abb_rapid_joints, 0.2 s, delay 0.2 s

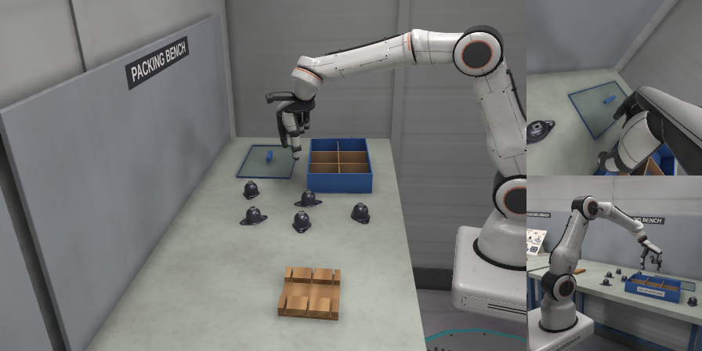R joints 3 16 90 -52 63 47, 698 -123 111, -1 -1 -100, 62 -78 0, 54, tips 22 14 177, 22 117 178, 9 62 106, -14 57 94, -31 55 85. Torso joints 375. Base. Camera 218 1177 655, 37 -83 -42, -92 -38 -6
MoveAbsJ [3.2,15.8,89.7,-51.6,62.8,46.9], vmax, fine, tool0;
g_MoveTo 54.1;
Set_thumb [21.7,14.1,176.8];
Set_index [21.7,116.8,178.3];
Set_middle [8.9,62.2,105.5];
Set_ring [-13.7,56.8,93.5];
Set_little [-30.6,55.2,84.6];
Set_torso [374.6];
Set_base [0.0,0.0,0.0];

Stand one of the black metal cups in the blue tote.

MoveAbsJ [-2.5,21.5,83.7,-46.5,57.5,40.4], vmax, fine, tool0;
g_MoveTo 33.3;
Set_thumb [21.7,29.2,176.9];
Set_index [21.7,103.4,178.4];
Set_middle [8.9,62.2,105.4];
Set_little [-30.5,55.5,84.4];
Set_base [0.2,-0.2,0.0];
